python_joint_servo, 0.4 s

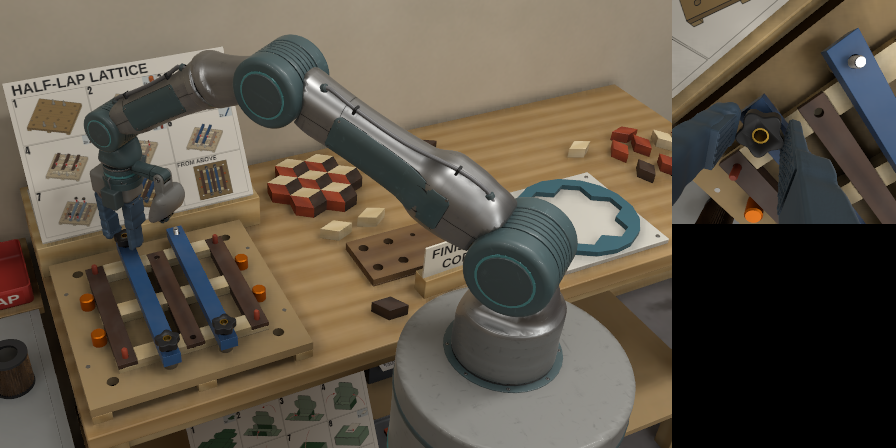R joints -36 62 61 -1 57 -91, 610 419 98, 0 -1 -100, -79 -61 0, 39. Torso joints 298. Base. Camera -655 604 1077, 72 -34 -60, -41 -91 2
arm.servo_j([-0.629, 1.079, 1.071, -0.011, 0.989, -1.589])
arm.gripper.move(0.039)
torso.move(0.298)
base.move(0.000, 0.000, 0.000)

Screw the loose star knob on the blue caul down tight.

arm.servo_j([-0.651, 1.098, 1.029, -0.004, 1.007, -0.630])
arm.gripper.move(0.031)
